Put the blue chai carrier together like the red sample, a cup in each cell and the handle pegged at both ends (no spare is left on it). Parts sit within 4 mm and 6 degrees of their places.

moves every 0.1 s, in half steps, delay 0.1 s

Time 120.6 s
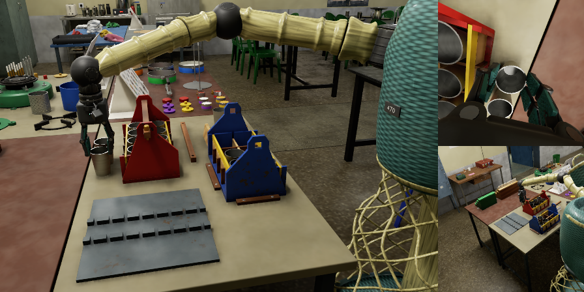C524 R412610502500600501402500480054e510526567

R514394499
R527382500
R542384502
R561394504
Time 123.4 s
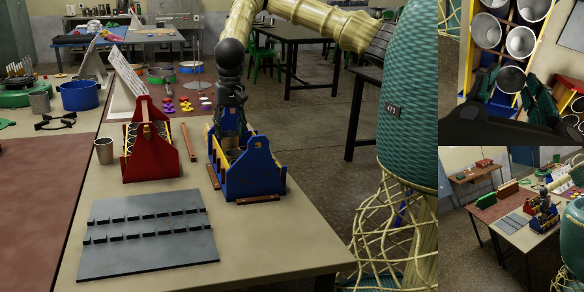C524 R511601508500600501402500479054e540508619

R500534498
R502524500
R502514500
R501508498
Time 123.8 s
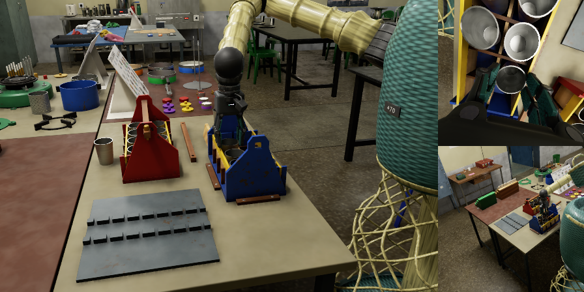C524 R511608508500600501402500479054e539511617

hold
R500500500
hold
hold
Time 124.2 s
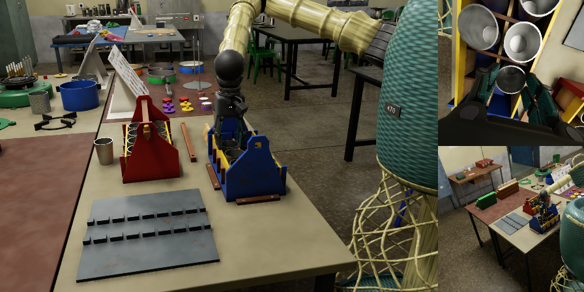C524 R511609507500600501402500479054e538511617

R501500498502500500518
hold
hold
R500498500
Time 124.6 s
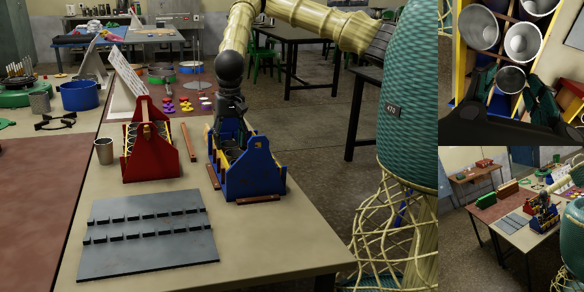C524 R511609507500600502402501479071e538511617

R500496500
R500480500e506500509
R500458500
R495428505500498500500
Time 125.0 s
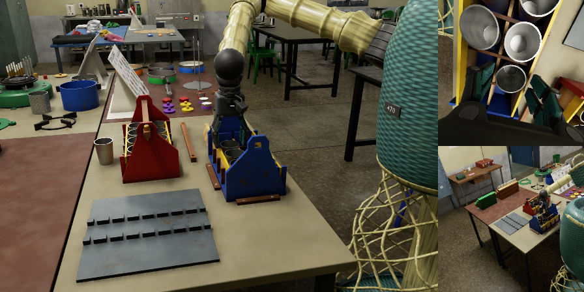C524 R511607507500600502402500479072e538511617

R486406512
R472400527500498500500
R457406543500498500500
R438422558500498500500
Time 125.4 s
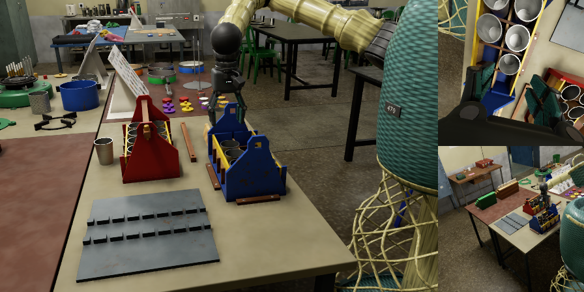C524 R507588511500600501402500478072e545505622

R428440569500496500500e531508534
R422456576502496500500e524516531
R417470582502496500500
R413482583502496500500
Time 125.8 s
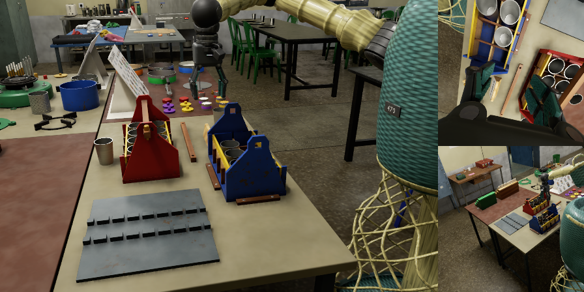C524 R493574525500600501403500475072e552505629

R415490582502496501500
R413496583502496501500
R413498585502496501500
R413500585500496502500
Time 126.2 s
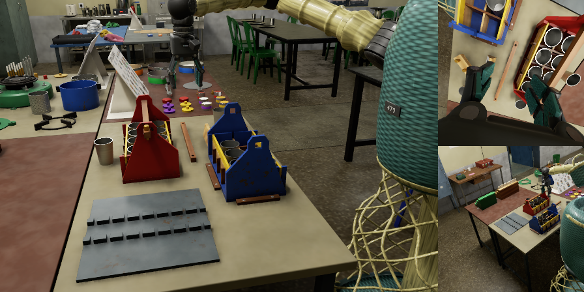C524 R474571544500600501404501472072e554508632

R413502585500496502500
R413504585502496501500
R415508582502496501500
R418524579502496501500e478520487
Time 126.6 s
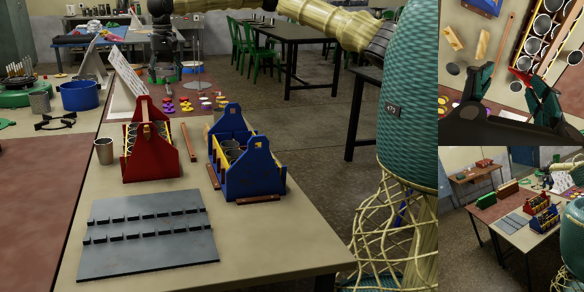C524 R455571562501600501405501469072e553510632

R424544576502496501500
R442576557502496501500
R463598534501496504500
R483604516
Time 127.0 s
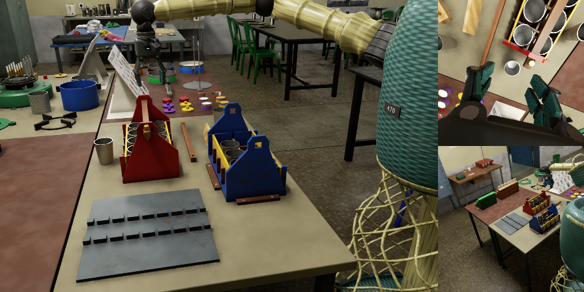C524 R439581578501600501406501466072e547515628

R498594507
R502572500502498501500
R501548498
R502522500
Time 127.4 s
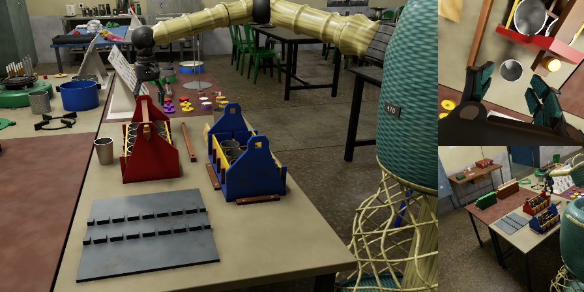C524 R436601580500600501407501464072e545521628

hold
hold
R500500498
hold
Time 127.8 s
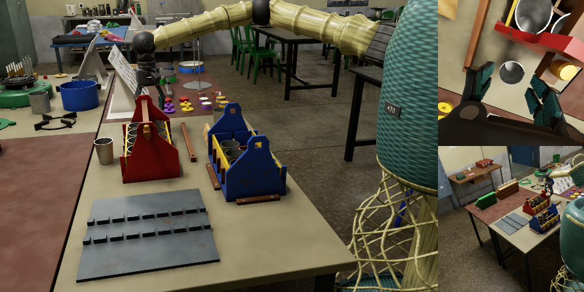C524 R437604580500600501407500464072e545522628

hold
R501516498500502500500
R501534498
R501538498500502500500
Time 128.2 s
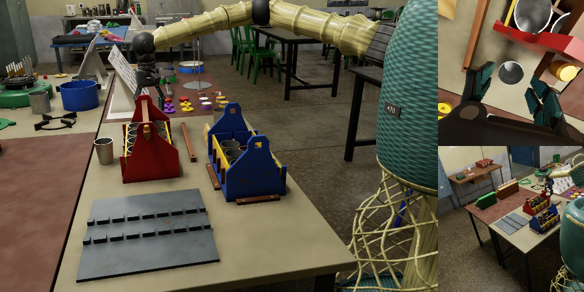C524 R436605580500600501406500465072e544523628

R501530498
R501514498
hold
hold
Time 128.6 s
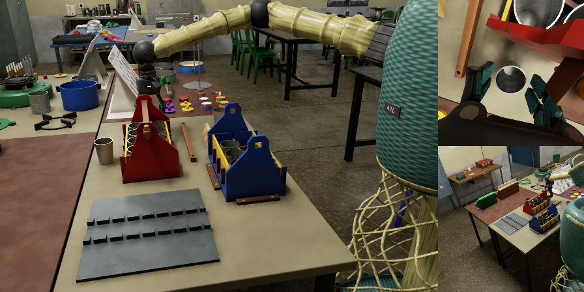C524 R437612580500600501406500466072e543525627

hold
R500500500500500500477
hold
hold
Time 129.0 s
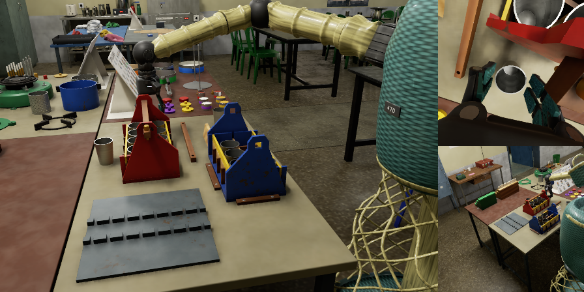C524 R436612580500600501406500466058e543525627

hold
R502494500
R502478500500500500494
R501454498
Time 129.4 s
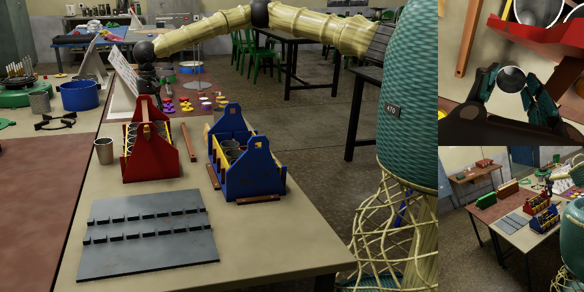C524 R437611580500600501406500466054e543525627

R501424498
R501398498500502500500
R501386498
R503382495500502500500
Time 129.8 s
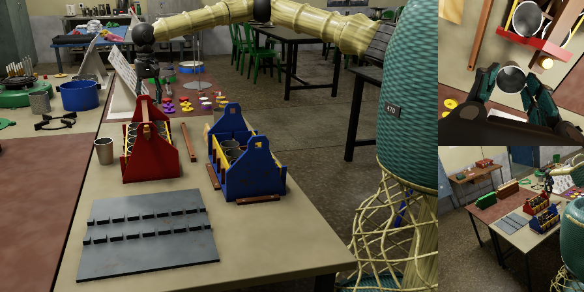C524 R437593580500600501406500466054e546520628

R513382487500504500500
R527388477e513468503
R552408459501502498500
R572434441500504498500
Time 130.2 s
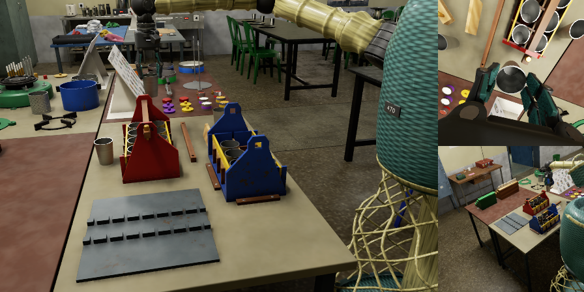C524 R441569577499600501405499468054e549512629

R584460430500504498500
R593482426500504498500
R595496424500504498500
R595500424500504498500
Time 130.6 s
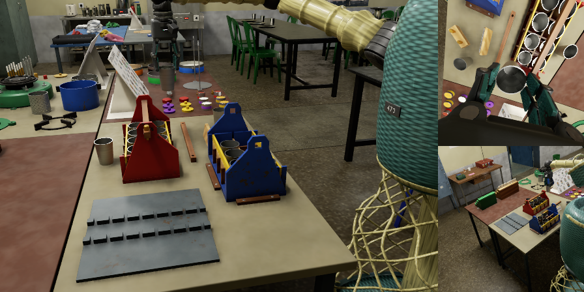C524 R460561562499600502404499471054e556508634

R597500423500504498500
R597500423499504496500
R596500421497504497500
R596502421498504499500e502494500
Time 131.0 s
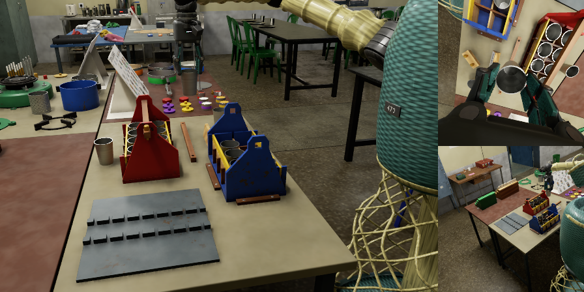C524 R481561545499600502403500475054e559506636

R597508423500504498500e497494495
R593518426
R581544435500502498500
R563574448498504499500
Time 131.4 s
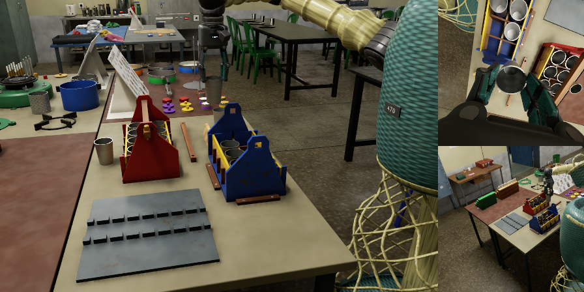C524 R501565529499600502403499477054e559504635

R538600470
R514614488
R503612497
R502598500500502500500e481538498
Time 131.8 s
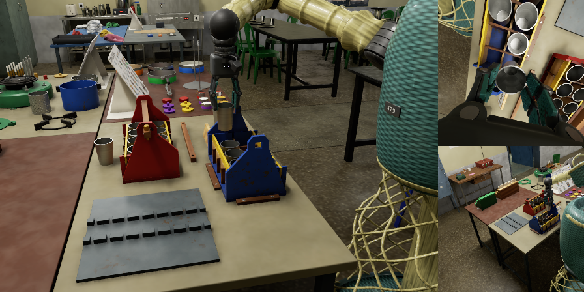C524 R507586524500600501402500478054e555508633

R502572500
R502548500
R501524498
R501506498
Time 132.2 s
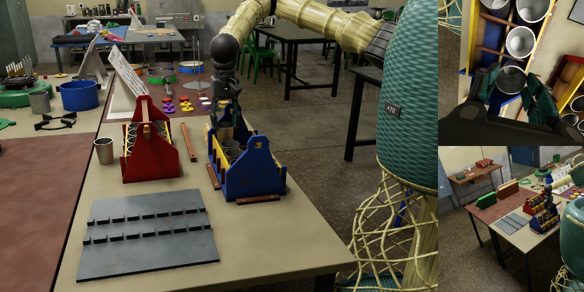C524 R507601524500600501402500479054e551514632

hold
hold
R500518500
R500534500
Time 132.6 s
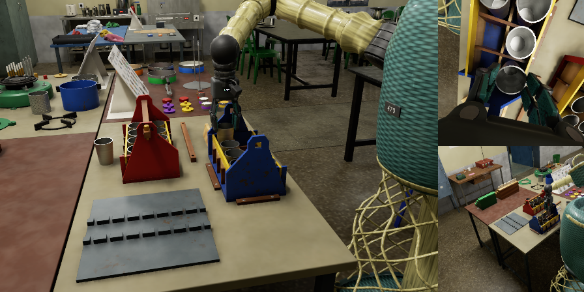C524 R507601524500600501402500479054e551514632

R500534500
R500524500
R502514500
R502508500
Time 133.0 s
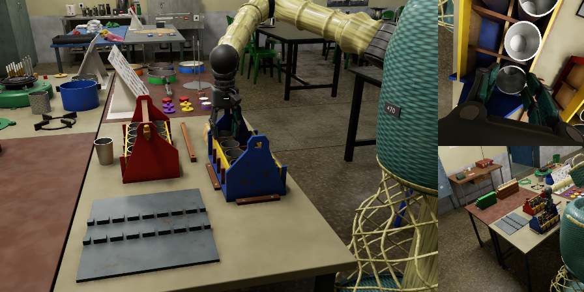C524 R507608524500600501402500479054e550516631

hold
hold
R500498498
hold
R500500498500500500518
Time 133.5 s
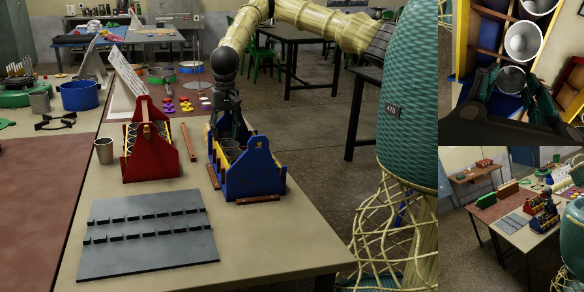C524 R507609524500600501402500479054e549516631

hold
hold
R502498500
R502494500
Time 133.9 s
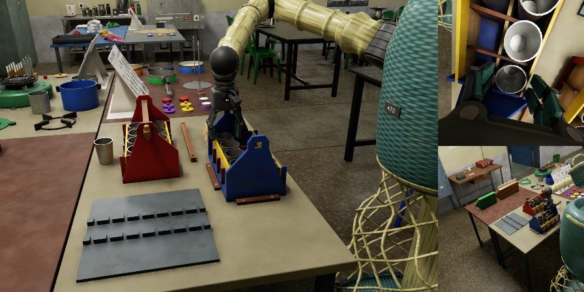C524 R507609524500600501402500479072e549516631

R500478500
R500458500
R501428498
R501404498
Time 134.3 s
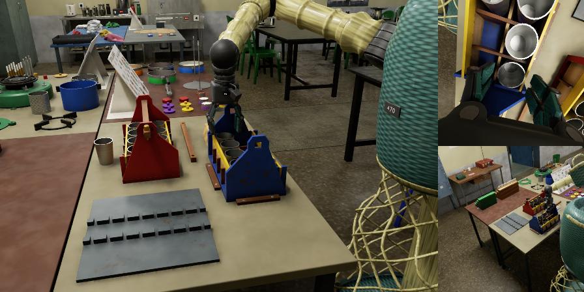C524 R507602524500600501402500479072e551515632

R500388500e520472507
R499382504
R498388525
R497398548
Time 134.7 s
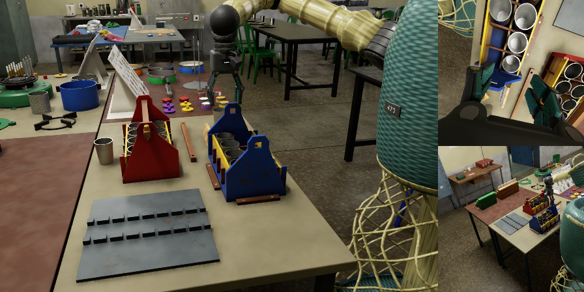C524 R507578525499600501402500479072e556508634

R495426581
R492458605
R491484617
R492498621
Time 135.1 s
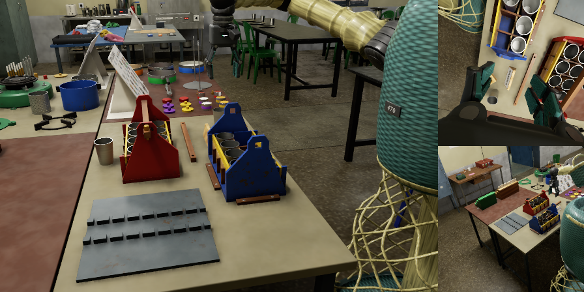C524 R506564545499600500402500479072e569511644

R492504619
R492506619
R491518617
R495536614
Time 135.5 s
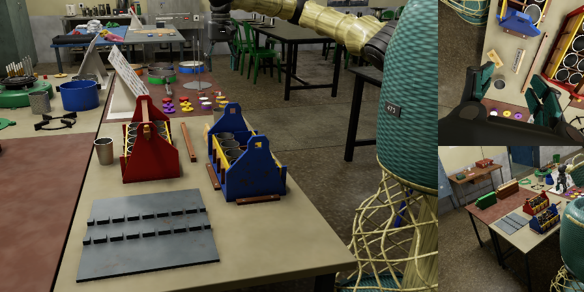C524 R504564571500600500402500479072e585525656

R494556604
R493574592
R495592573
R497604554
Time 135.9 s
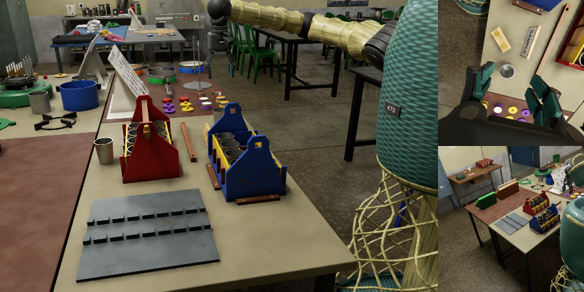C524 R503578593500600500402500479072e597541662

R500604533
R500596518
R500574508
R500546502
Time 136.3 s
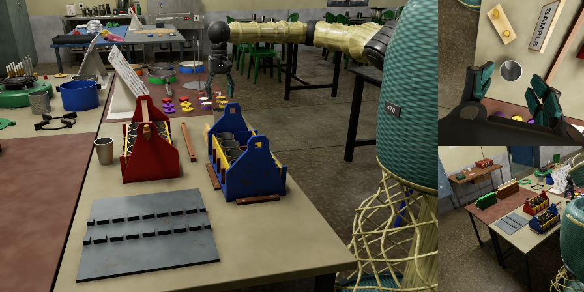C524 R502600600500600501402501479072e604549664

R501522498
hold
hold
hold
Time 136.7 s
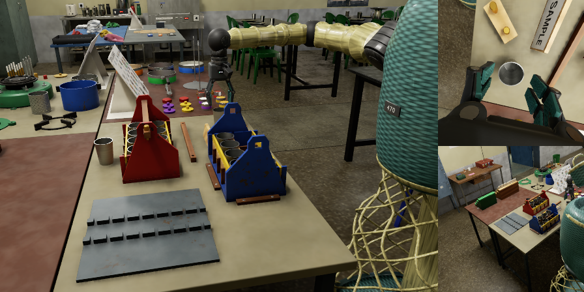C524 R502604600500600501402500479072e604549664

R500516500
R500534500500502500500
R500536500
R500528500
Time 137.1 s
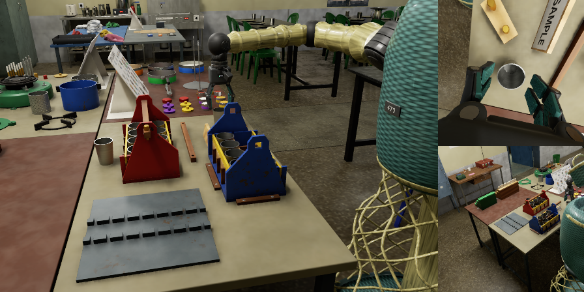C524 R502609600500600501402500480072e604550664

R501514498
hold
hold
hold
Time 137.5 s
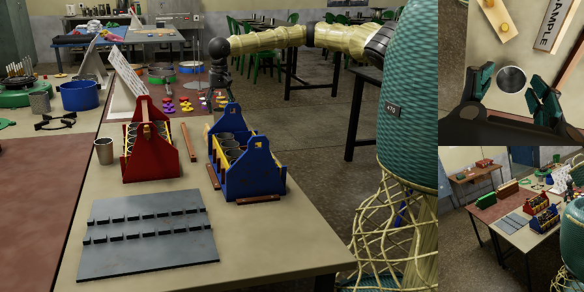C524 R502612600500600501402500480072e604550664

R500500500500500500477
hold
hold
hold
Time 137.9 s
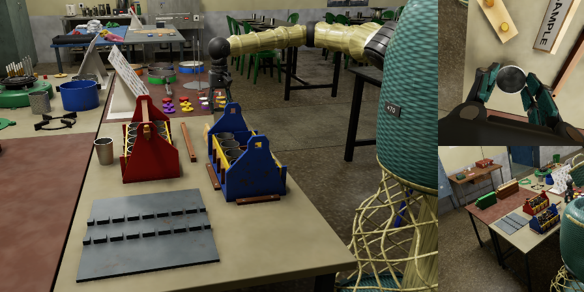C524 R502612600500600501402500480054e604550664

R501494498
R501478498500500500494
R501454498
R501422496
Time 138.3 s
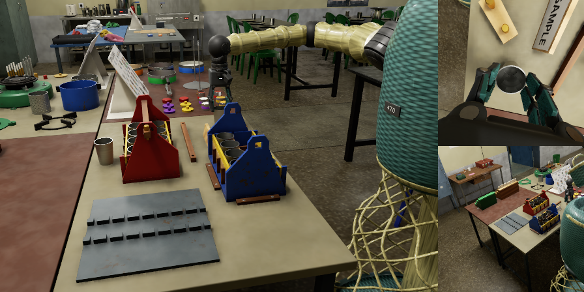C524 R502609600500600501402500480054e604550664

R502398491
R504386485
R507382476
R511382462
